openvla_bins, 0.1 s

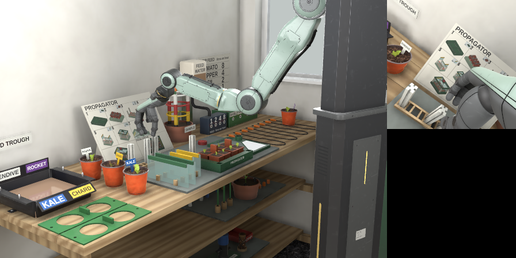R -191 11 2076, 2 97 25, -78 -14 61, 35, tips 19 29 149, 30 83 150, 8 83 150, -14 48 79. Camera 684, -1 -97 -25

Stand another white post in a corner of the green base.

127 129 128 128 128 128 77 128 128 128 128 128 128 128 128 128 128 128 128
